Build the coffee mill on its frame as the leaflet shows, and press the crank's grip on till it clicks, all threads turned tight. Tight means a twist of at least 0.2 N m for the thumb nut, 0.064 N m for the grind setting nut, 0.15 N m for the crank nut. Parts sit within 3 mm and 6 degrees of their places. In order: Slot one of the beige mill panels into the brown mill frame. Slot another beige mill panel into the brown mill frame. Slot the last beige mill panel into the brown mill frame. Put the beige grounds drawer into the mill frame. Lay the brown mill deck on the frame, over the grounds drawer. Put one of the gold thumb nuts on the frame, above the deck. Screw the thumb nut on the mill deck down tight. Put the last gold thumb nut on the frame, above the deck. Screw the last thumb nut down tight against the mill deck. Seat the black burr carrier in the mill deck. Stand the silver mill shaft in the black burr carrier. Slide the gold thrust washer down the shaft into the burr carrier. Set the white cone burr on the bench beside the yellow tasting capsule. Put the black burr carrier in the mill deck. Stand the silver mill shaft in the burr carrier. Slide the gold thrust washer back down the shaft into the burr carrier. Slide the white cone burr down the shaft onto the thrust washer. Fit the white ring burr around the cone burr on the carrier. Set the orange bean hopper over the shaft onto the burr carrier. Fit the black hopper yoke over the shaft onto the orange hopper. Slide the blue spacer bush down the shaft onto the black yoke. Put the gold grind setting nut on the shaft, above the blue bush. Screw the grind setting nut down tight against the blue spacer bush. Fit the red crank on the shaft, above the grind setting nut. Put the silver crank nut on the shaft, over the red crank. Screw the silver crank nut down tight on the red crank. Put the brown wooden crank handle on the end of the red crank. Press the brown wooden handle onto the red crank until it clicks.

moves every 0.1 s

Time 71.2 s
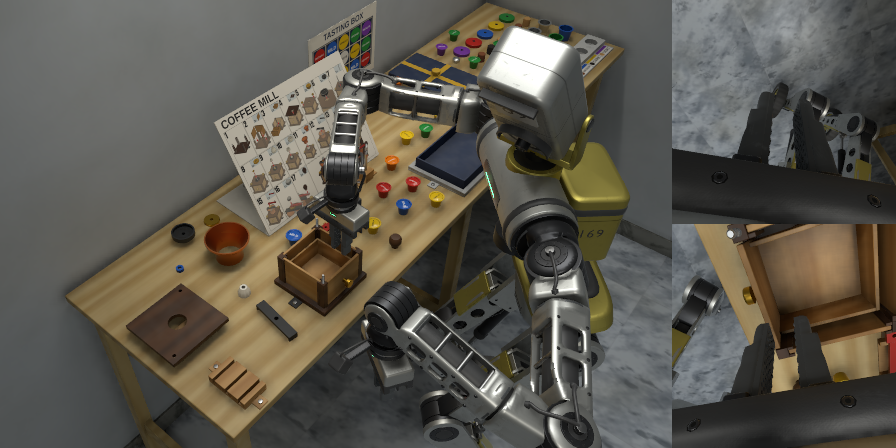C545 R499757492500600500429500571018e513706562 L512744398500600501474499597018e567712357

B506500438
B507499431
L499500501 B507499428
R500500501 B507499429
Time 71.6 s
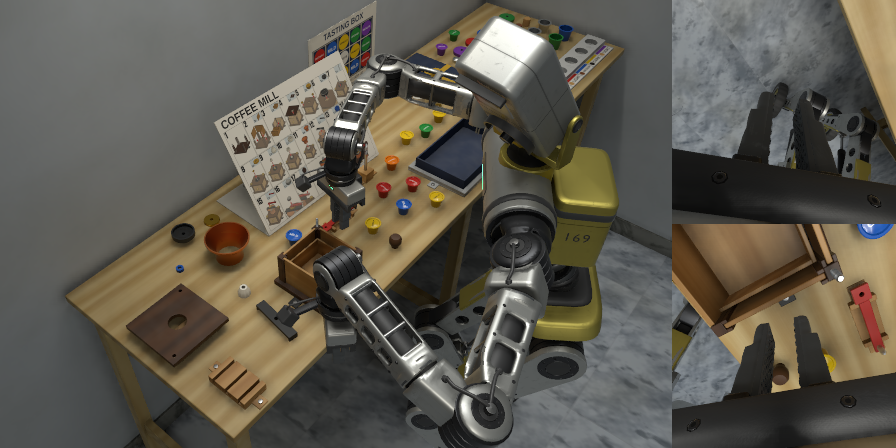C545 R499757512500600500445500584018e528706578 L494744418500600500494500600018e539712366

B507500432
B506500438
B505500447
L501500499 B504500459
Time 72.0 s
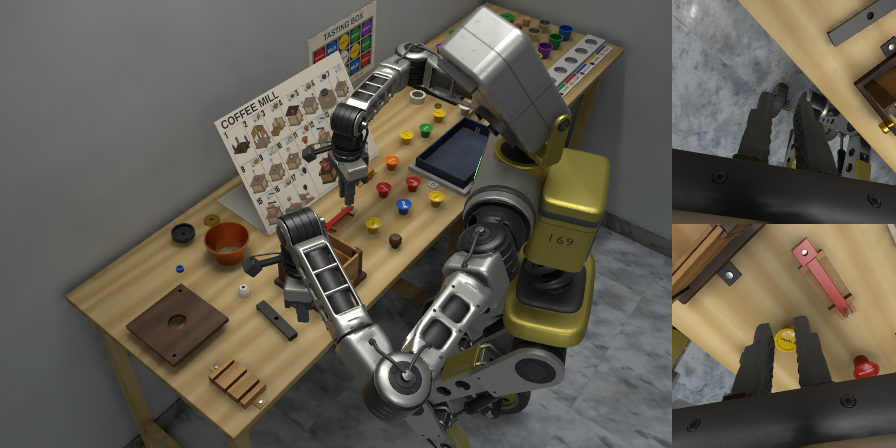C545 R504757530500600500462500593018e544706590 L480744439500600500513500599018e514712380

B503500472
R499499499 B502500487
L500500499
R500500499
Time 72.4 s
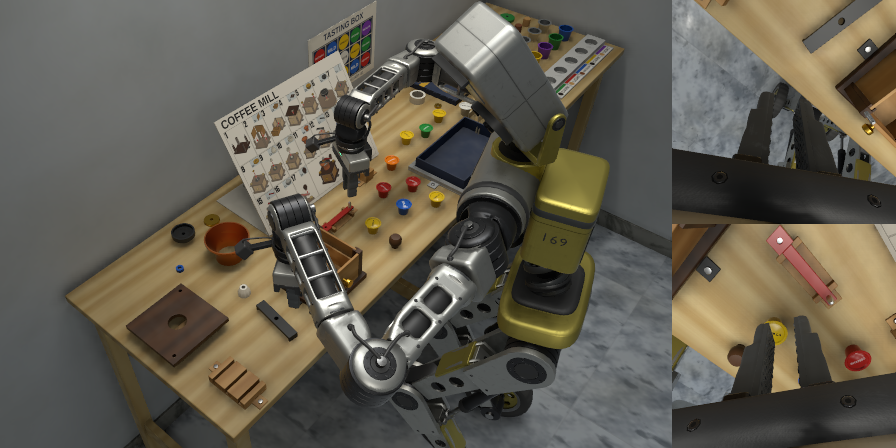C545 R505757535500600500467500594018e549706593 L477744445500600500519500598018e508712384

hold
hold
R506501507500502500521 L490504501500497500540
R514501516500505501500 L479508503500492500540
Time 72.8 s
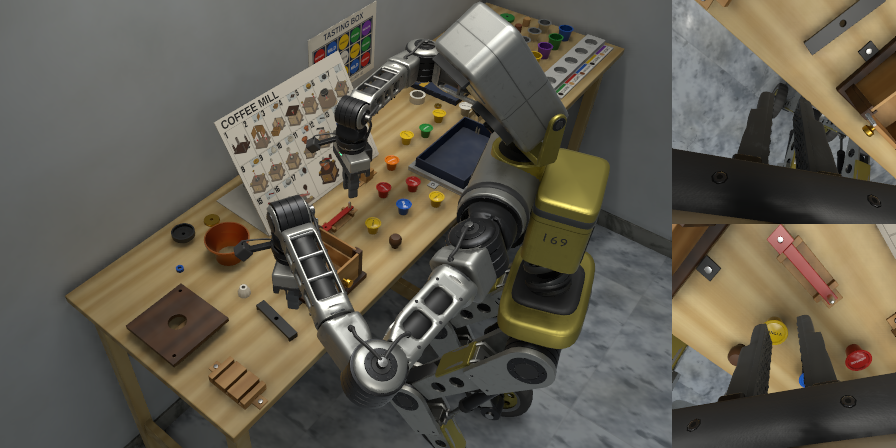C545 R506757536500600500468500595038e550706594 L475745445500600500517500599022e508712384

R523503529499509502500 L465514505500484500540
R530504538499513502500 L453518506500477500515
R534504543500516502500 L446521507500471500500
R536504544500518502500 L445522508499467501500
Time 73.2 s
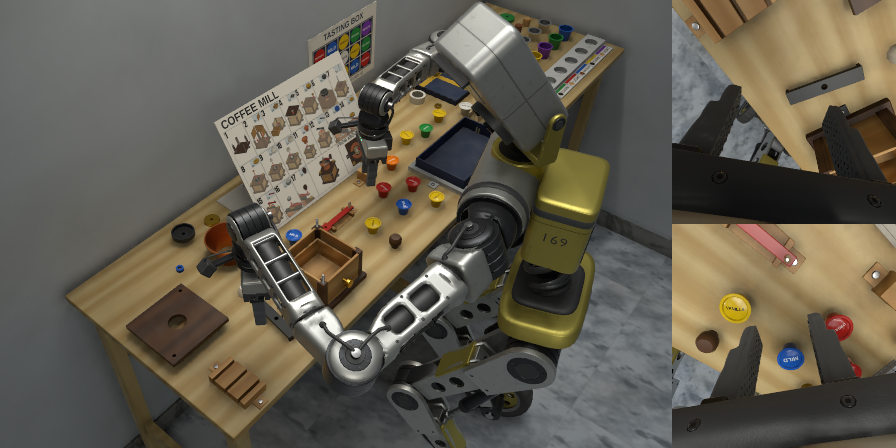C545 R519758551496600499486500599039e567707607 L457752448501600501484499599068e499718393

R537504545500520503500 L445522507499465501500
R537504545500521503500 L445523507500465501500
R536504545500523503500 L446525507500468501500
R536505545501524503500 L450525507499473501500
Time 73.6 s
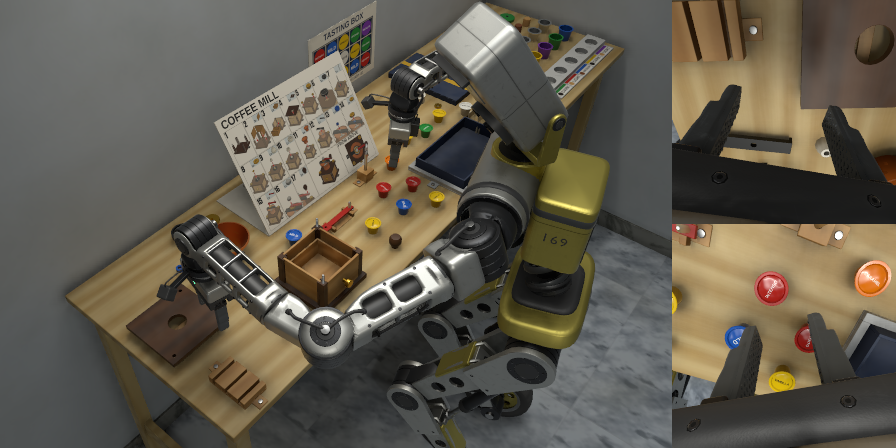C545 R535760570491600501518501598039e595709616 L433763451501600501438500579068e490722410

R536505546502525504500 L464522505499481501500
R537504546502526504500 L479518502500489502500
R538504546502527503500 L490510500500495502500
R537504546503528503500
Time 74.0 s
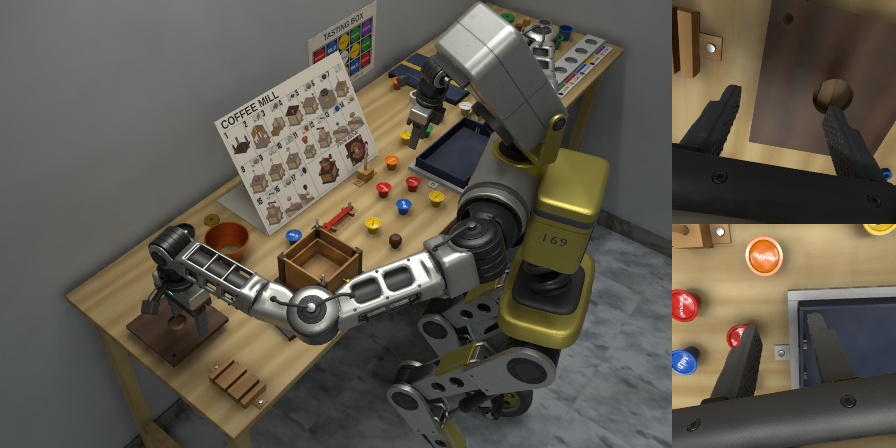C545 R552762590487599508555500584039e626708613 L423770453501600500424500565068e486723420

R537504547504529503500 L499500501
R538504547504529503500e549497476
R538504547504529503500e541500476
R538504546504529502500
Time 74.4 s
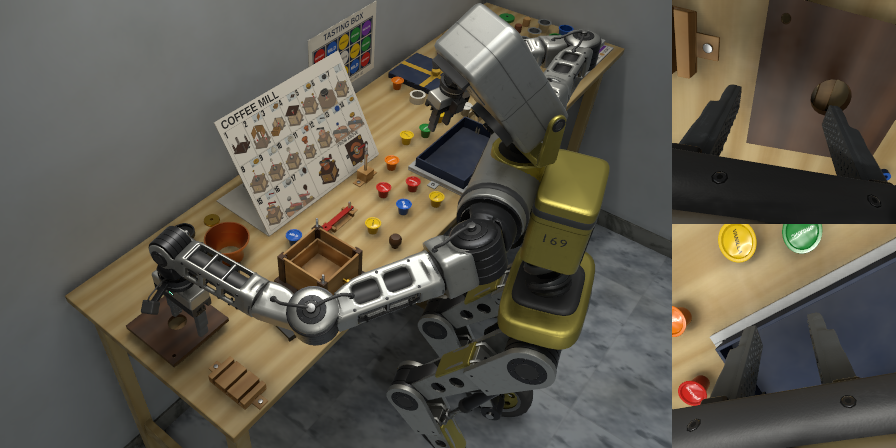C545 R568764610488597519585500552039e647707602 L422771453500600500424500565068e486723420

R538504546505529502500
R539505546505528501500
R539504546505528501500
R540505546505528500500e510500490
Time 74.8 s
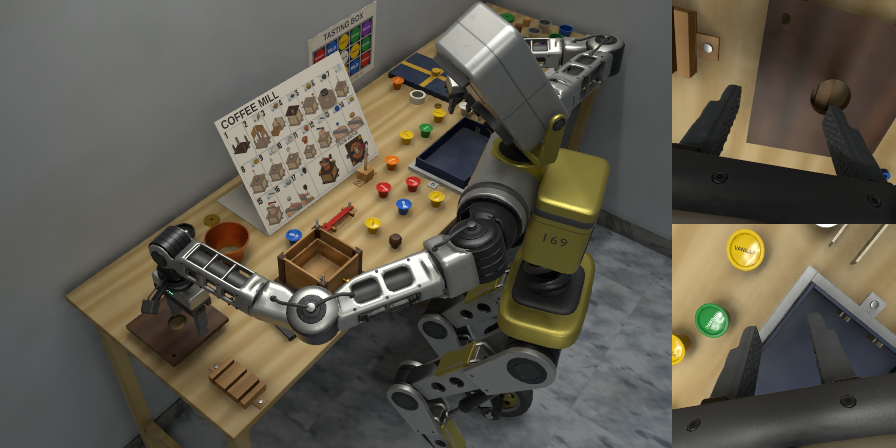C545 R586766630496595529599500511039e656705594 L422770453500600500424500565068e486723420

R539505546505527500500e506503494
R539504545505526499500e502502498
R540504545505526499500e499500501
R539505544504525499500e495500505
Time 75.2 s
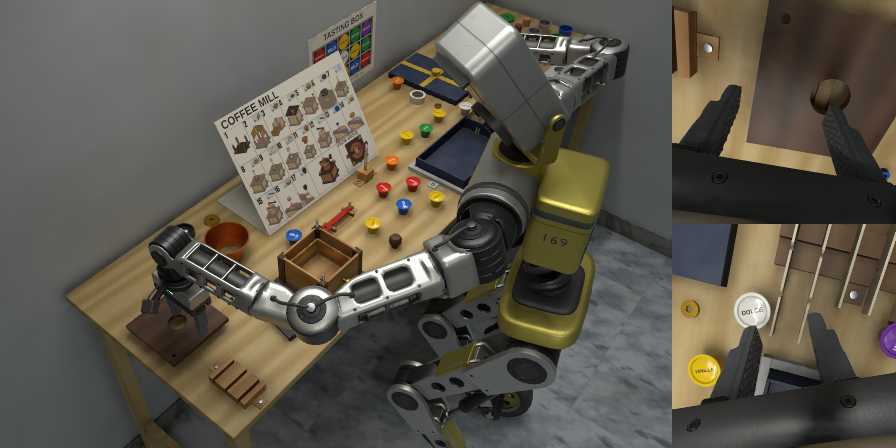C545 R604768650510593535596500471039e658705592 L422770453500600500424500565068e486723420

R539505544504523498500e492500508
R539505544504522498500e490501510
R539505544503520498500e487504513
R538506544503518498500
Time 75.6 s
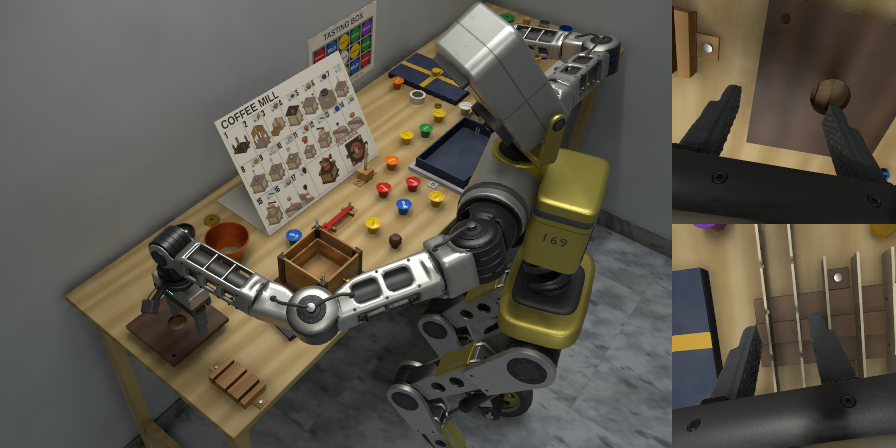C545 R622770669524591533580500440039e654706597 L422770453500600500424500565068e486723420

R537508542503517498500
R534508538502514498500
R525508530502510498500
R516508520501506499500
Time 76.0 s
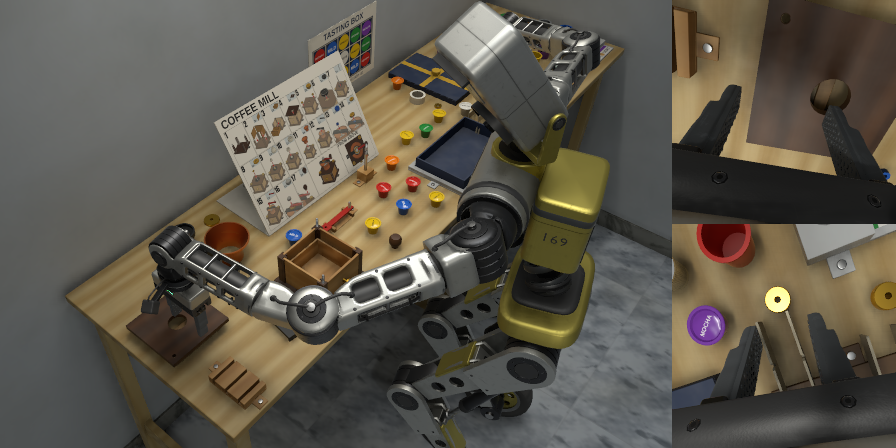C545 R637774685534589529565500424039e645707604 L422770453500600500424500565068e486723420

R506504510
R501501503
hold
hold
hold
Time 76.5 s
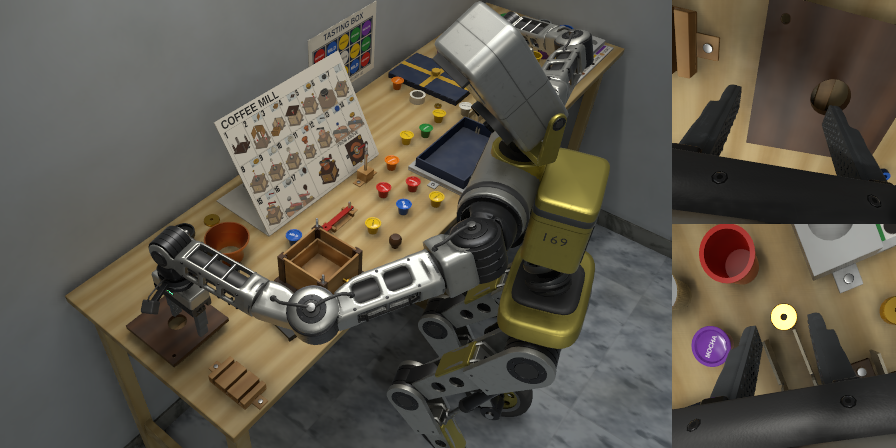C545 R639775687534589529564500423039e642707605 L422770453500600500424500565068e486723420

L500508500500499500500
L500516500
L500521500
L499520500
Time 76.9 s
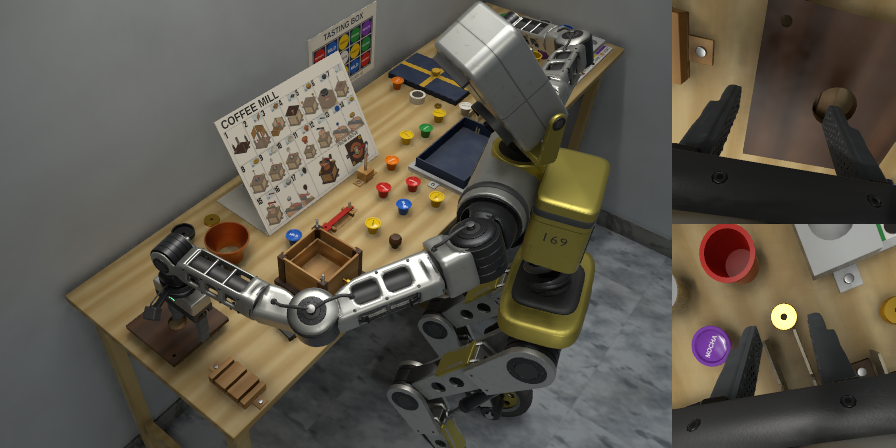C545 R639775687535589529564500423039e642707605 L422776453500600500424500565068e487725420

L500517500
L500512500
L500506500
hold
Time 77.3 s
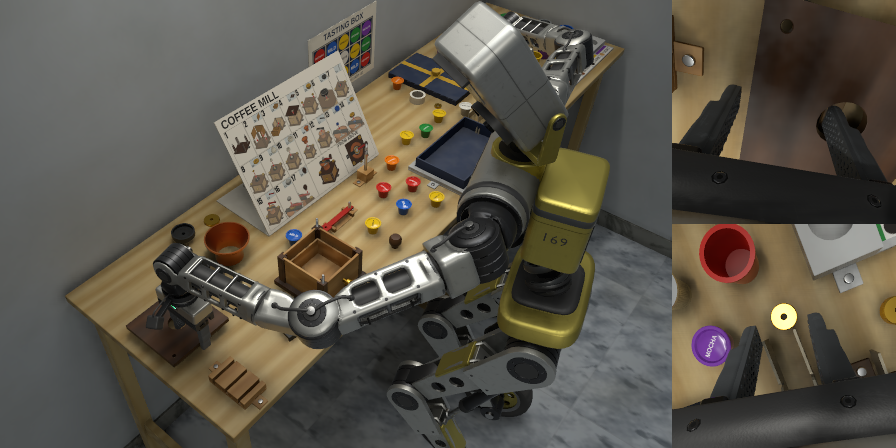C545 R639775687534589529564500423039e642707605 L422782453500600500424500565068e487727421

hold
L500500500500500500460
L500500500500500500460
L500500500500500500460
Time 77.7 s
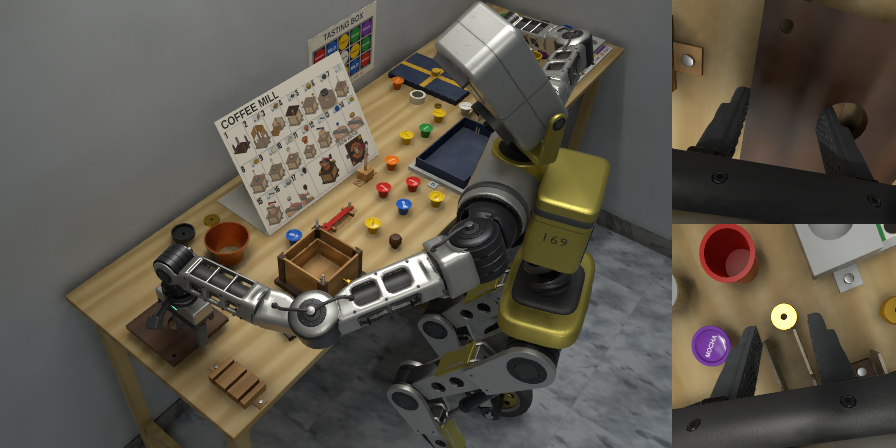C545 R639775687534589529564500423039e642707605 L422782453500600500424500565054e487727421

L500500500500500500490
L500500500500500500490
L500500500500500500490
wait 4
L502492501
L505484503
L514477508
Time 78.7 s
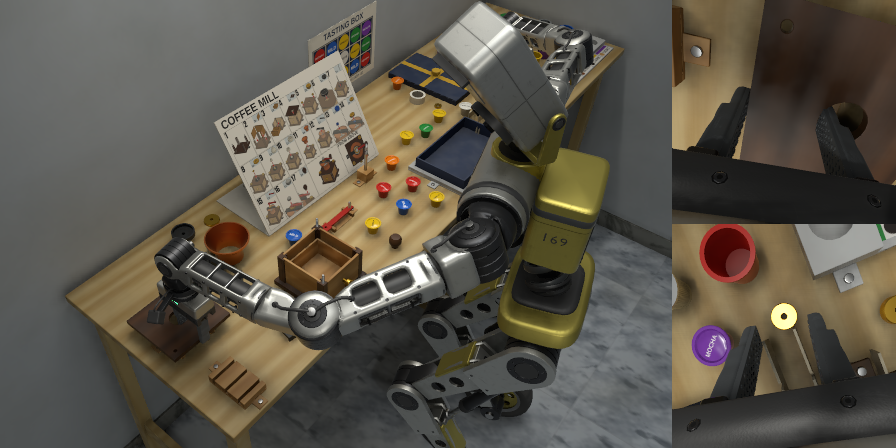C545 R639775687535589529564500423039e642707605 L424777454500600500424500565054e487726420

L524475513
L535475519
L543477524
L547479526
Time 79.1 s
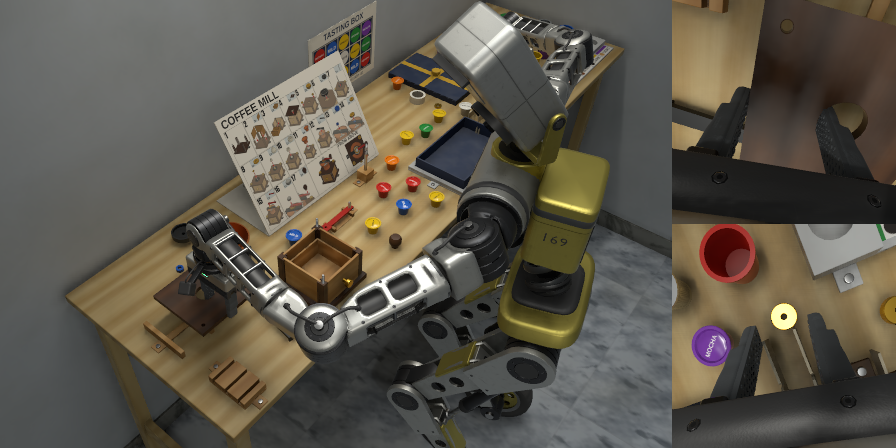C545 R639775687534589529564500423039e642707605 L440767462499600500424500565054e490726412

L548480527
L548481527e500490494
L548482527e498483495
L549483528e496480499
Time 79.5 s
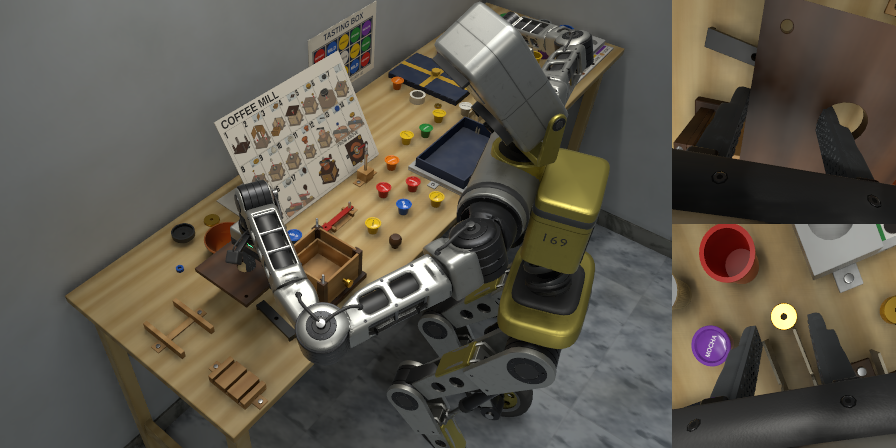C545 R639775687535589529564500423039e642708605 L461759474499600499424500565054e490722410

L549485528e494484506
L546488526e493486510
L542491524e493491512
L532497519
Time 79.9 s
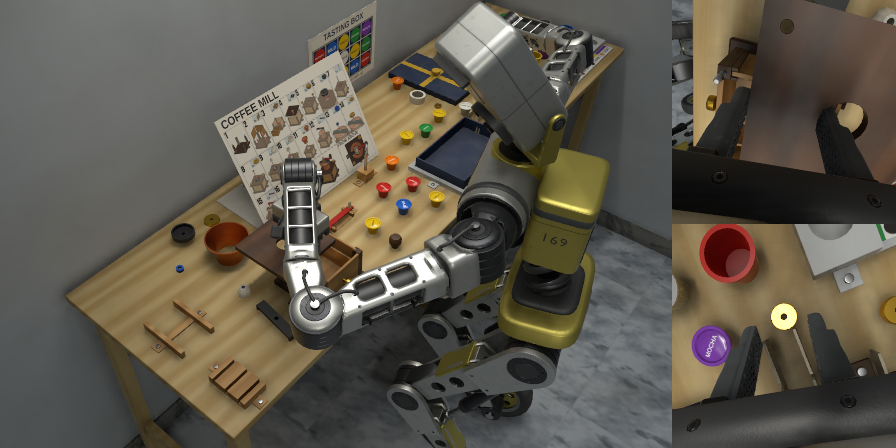C545 R639775687534589529564500423039e642708605 L481754484499600500424500565054e487716413

L522503513
L511504506
L503501502
hold
hold
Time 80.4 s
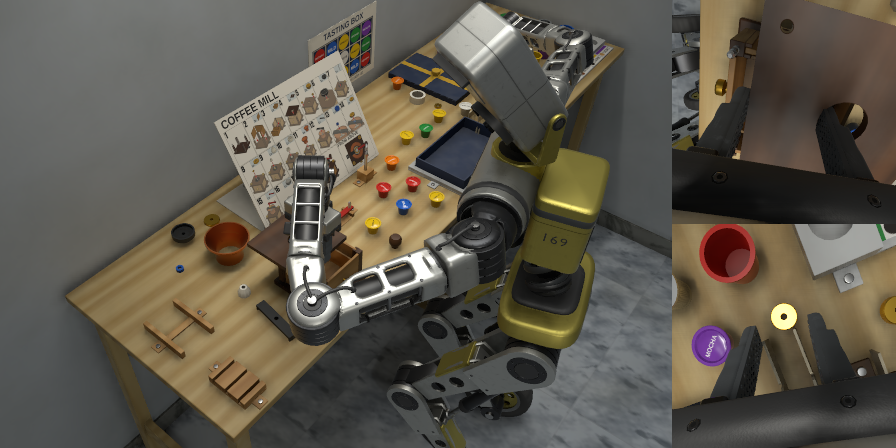C545 R639775687534589529564500423039e642707605 L485756486500600500424500565054e486717416

L508500501
L517500501
L521501500
L521501500501500500500
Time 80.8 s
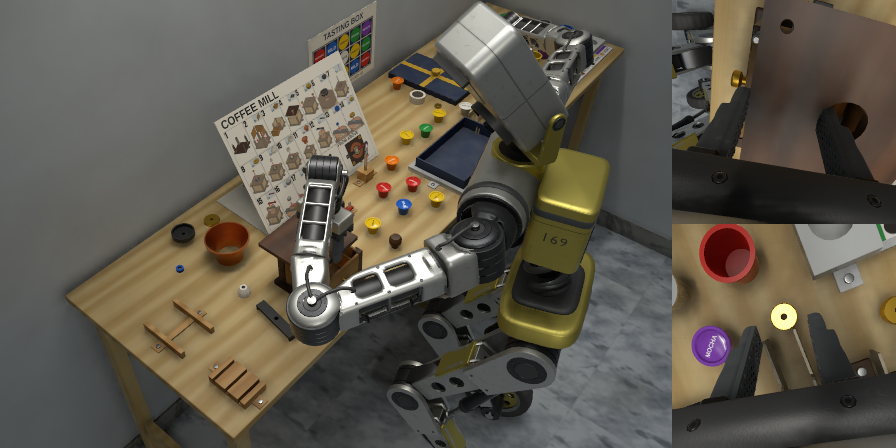C545 R639775687534589529564500423039e642707605 L492756486500600500424500565054e486718416

L517501501
L512502501
L507502500
L503503500
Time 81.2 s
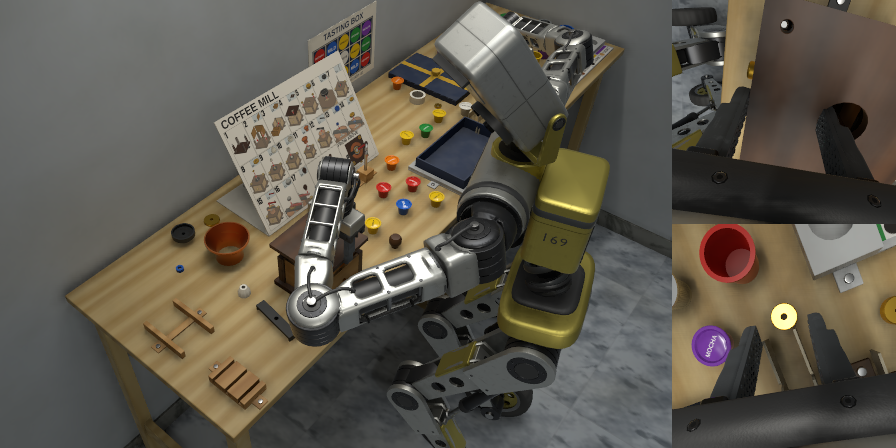C545 R639775687534589529564500423039e642707605 L497757486500600500424500565054e486718417

L501505500
L500507500
L500510500
L500513500
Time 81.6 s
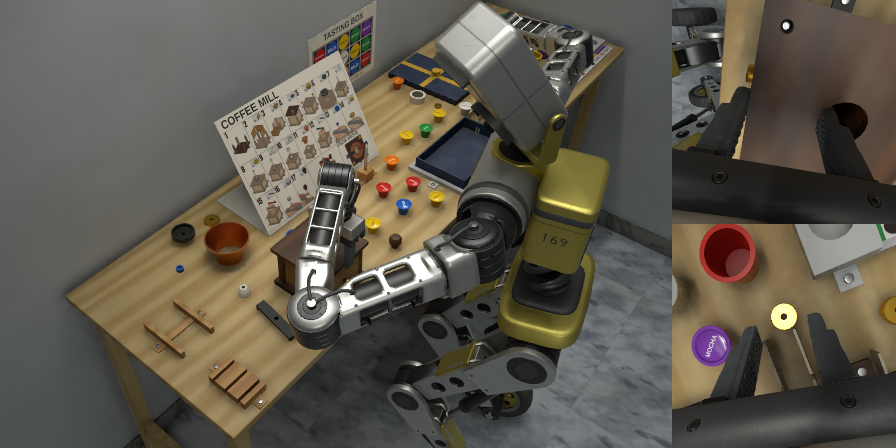C545 R639775687534589529564500423039e642707605 L497761486500600500424500565054e487720416

L500512500
L500509500
hold
L500501500
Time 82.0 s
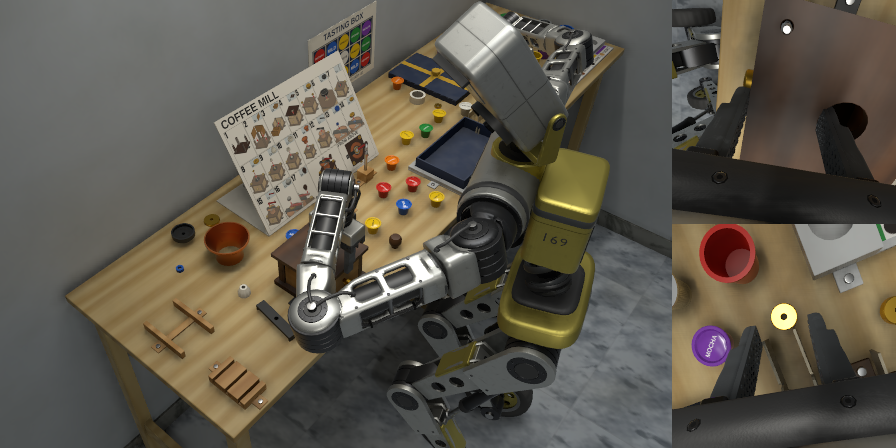C545 R639775687534589529564500423039e642707605 L497764486500600500424500565054e487722416

hold
hold
L500501500500500500510
L500501500500500500509
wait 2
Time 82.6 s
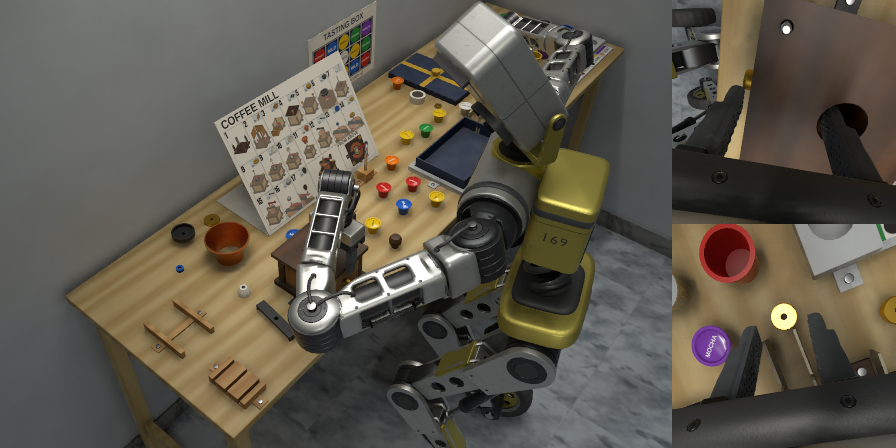C545 R639775687534589529564500423039e642707605 L497764486500600500424500565063e487722416

hold
hold
R502507502 L500492500
R504515504501501499500 L500483499
R505519505 L499475493
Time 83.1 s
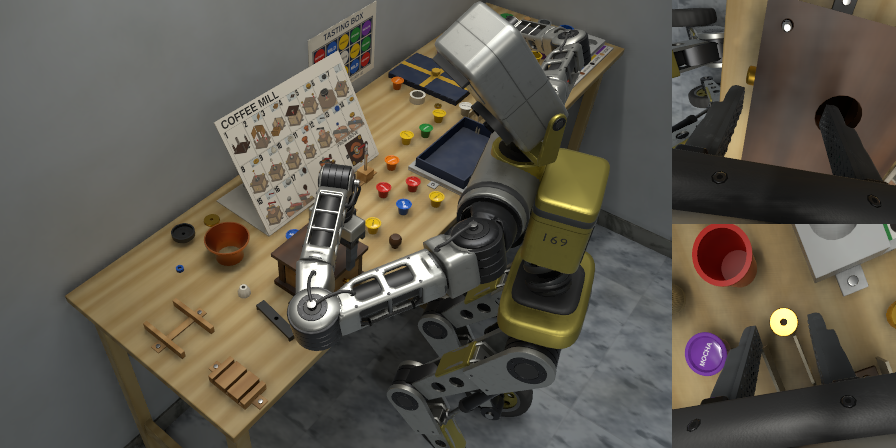C545 R640779688536589529563500423039e641708606 L497760486500600500424500565063e487720416

R505518506500500500500 L499470484e503477484
R506514505 L499468471e510471470
R504510503 L499469460
R502505501 L498475456
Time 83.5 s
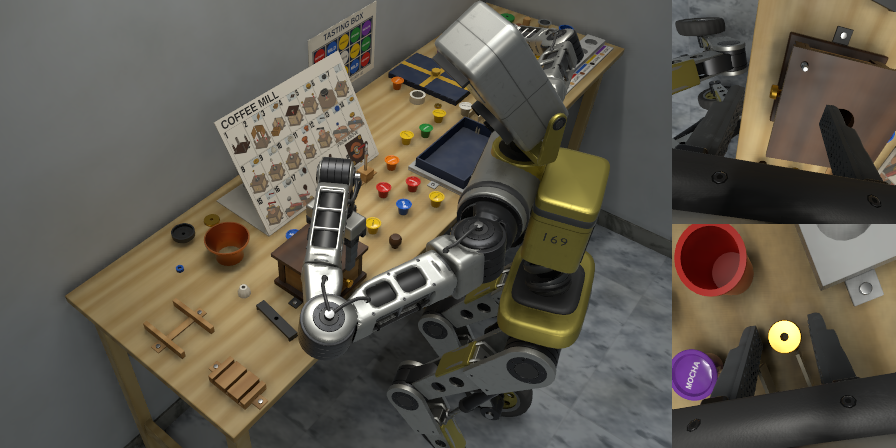C545 R642785690535589529563500423039e636709609 L496746472500600501424499565063e491710404

R501501500500500500461 L498483459
L499494468
L499502479
L499504490
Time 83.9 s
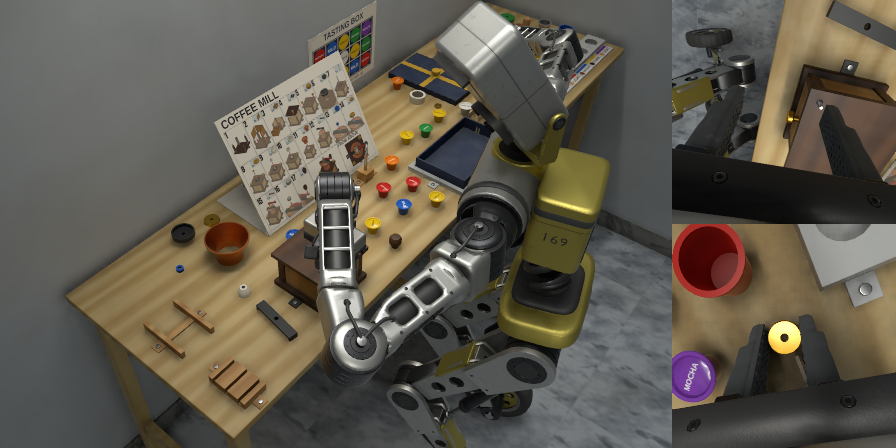C545 R642785690535589529563500423026e636709609 L495744460500600501424500565063e501708391

hold
hold
hold
hold
hold
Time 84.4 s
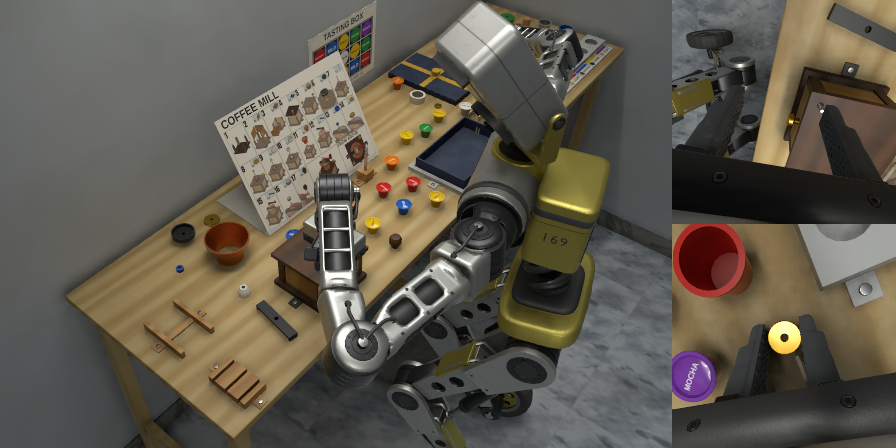C545 R642785690535589529563500423026e636709609 L495744459500600500424500565063e502708390

R500490500
R499480500500499500500
R496476498500497500500
R492476495500493500500
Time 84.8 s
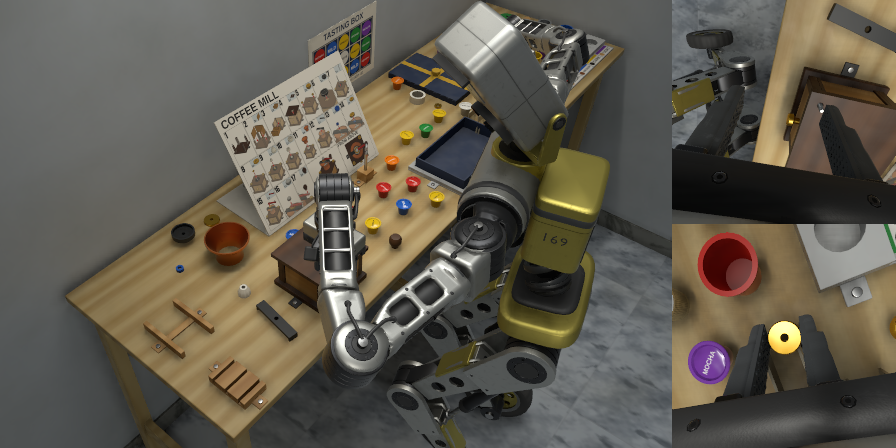C545 R641777690534589530566500425026e640708607 L495744459500600500424500565063e502708390

R481477487500485500500e527498484
R471478479500476500500e531499479
R464479475500470500500e530498477
R461482473500466500500e525497479
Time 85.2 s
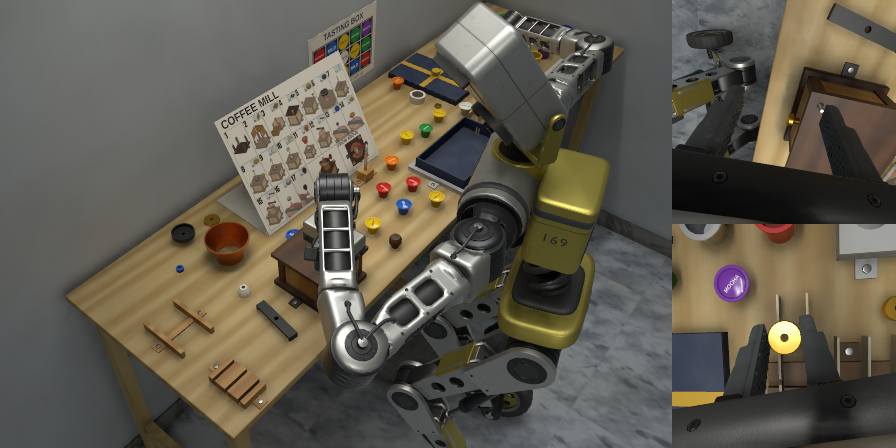C545 R628767681521589541589500455026e652707598 L495744459500600500424500565063e501709390

R461485474499464500500e521499481
R463487475499464500500
R465489475499464501500
R466490475499464501500
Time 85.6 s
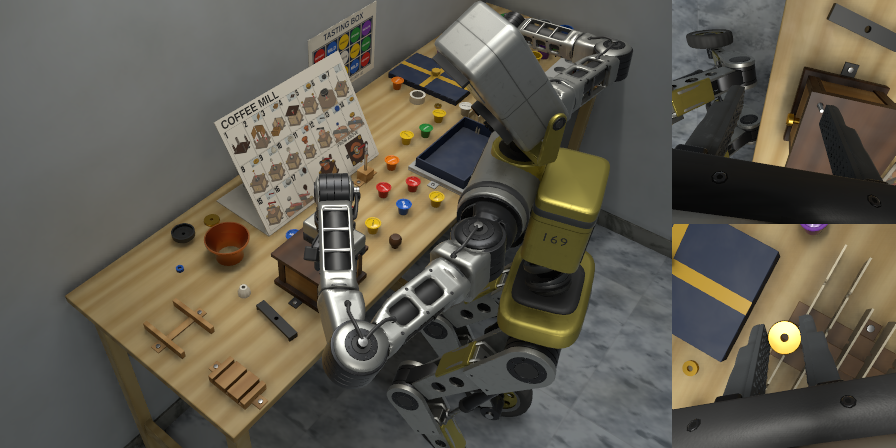C545 R612761670497589546600500507026e659706591 L495744459500600500424500565063e502708390

R467490476500464500500
R468491476500464500500e506505493
R469491476499464500500
R469491476499464500500
